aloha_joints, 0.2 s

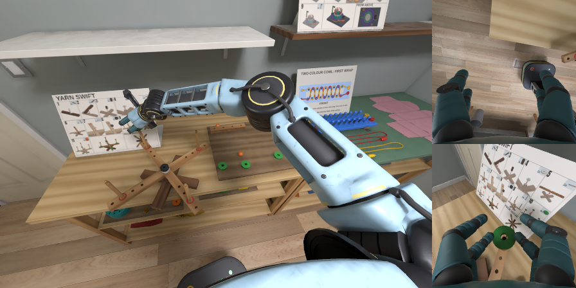R joints 104 0 -118 61 -89 22 -59, 672 130 231, 61 54 -59, 66 -75 0, 52, tips 19 -34 131, 19 34 131, -19 26 133, -19 -26 132. L joints 111 80 -92 83 -89 109 -87, 430 517 282, 0 0 -100, 0 -100 0, 112, tips 19 66 131, 19 -66 131, -19 -66 131, -19 66 131. Torso joints 691. Base. Head -19 46. Camera 130 -24 591, 65 -23 -73, -33 -94 0
[1.944, 1.403, -1.611, 1.452, -1.549, 1.903, -1.519, 1.00, 0.019, 0.066, 0.131, 0.019, -0.066, 0.131, -0.019, -0.066, 0.131, -0.019, 0.066, 0.131, 1.820, 0.004, -2.061, 1.064, -1.551, 0.386, -1.029, 0.46, 0.019, -0.034, 0.131, 0.019, 0.034, 0.131, -0.019, 0.026, 0.133, -0.019, -0.026, 0.132, 0.691, 0.000, 0.000, 0.000, -0.338, 0.811]

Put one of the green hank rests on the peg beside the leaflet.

[1.945, 1.402, -1.611, 1.450, -1.548, 1.904, -1.520, 1.00, 0.019, 0.066, 0.131, 0.019, -0.066, 0.131, -0.019, -0.066, 0.131, -0.019, 0.066, 0.131, 1.802, -0.009, -2.083, 1.053, -1.577, 0.359, -1.001, 0.47, 0.019, -0.035, 0.131, 0.019, 0.034, 0.131, -0.019, 0.010, 0.128, -0.019, -0.010, 0.128, 0.690, 0.000, 0.000, 0.000, -0.339, 0.811]
